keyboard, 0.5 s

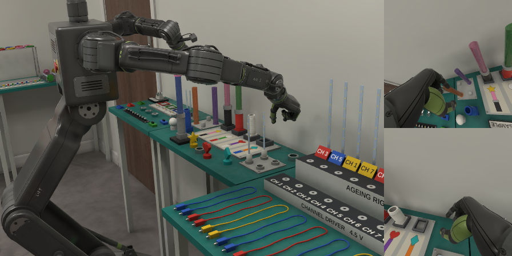R 279 467 1496, -18 88 45, 93 0 37, 18, tips 15 24 124, 15 70 125, 6 43 74, -10 40 66, -22 39 59. L -21 367 1839, 0 100 0, -61 0 -79, 20, tips 15 -22 124, 15 -72 125, 7 -44 74, -10 -40 66, -21 -39 60. Base. Camera 1352, -2 31 95, 100 6 0

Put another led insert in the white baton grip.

R> a40 f57 s44 k1 q2 L> s1 x1
